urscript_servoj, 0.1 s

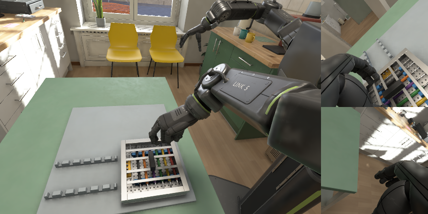R joints 128 75 -123 124 71 -64 53, 483 -300 213, 0 0 -100, 100 0 0, 81, tips 13 -10 103, 18 89 104, 3 90 105, -11 90 102, -24 88 86. L joints 123 63 -134 138 51 -81 110, 431 268 138, 2 3 -100, -87 -50 -3, 42, tips 13 -12 104, 20 -66 105, 6 -67 105, -9 -35 51, -18 -33 47. Torso joints 762. Base. Camera 383 572 481, 19 -77 -61, -94 -31 9
servoj([2.2403, 1.3114, -2.1493, 2.1589, 1.2440, -1.1134, 0.9223]) # right
rq_move(0) # right
set_thumb([0.013, -0.010, 0.103]) # right
set_index([0.018, 0.089, 0.104]) # right
set_middle([0.003, 0.090, 0.105]) # right
set_ring([-0.011, 0.090, 0.102]) # right
set_little([-0.024, 0.088, 0.086]) # right
servoj([2.1454, 1.0944, -2.3363, 2.4134, 0.8902, -1.4121, 1.9116]) # left
rq_move(121) # left
set_thumb([0.013, -0.012, 0.104]) # left
set_index([0.020, -0.066, 0.105]) # left
set_middle([0.006, -0.067, 0.105]) # left
set_ring([-0.009, -0.035, 0.051]) # left
set_little([-0.018, -0.033, 0.047]) # left
set_torso([0.762])
set_base([0.000, 0.000, 0.0000])

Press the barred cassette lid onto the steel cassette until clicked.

servoj([2.2387, 1.3104, -2.1503, 2.1591, 1.2414, -1.1118, 0.9243]) # right
servoj([2.3250, 1.0471, -2.4163, 2.4838, 1.0112, -1.4227, 1.9548]) # left
rq_move(115) # left
set_thumb([0.012, -0.011, 0.104]) # left
set_index([0.020, -0.067, 0.105]) # left
set_middle([0.005, -0.068, 0.105]) # left
set_ring([-0.009, -0.034, 0.053]) # left
set_little([-0.018, -0.033, 0.048]) # left
set_base([0.000, 0.000, 0.0002])
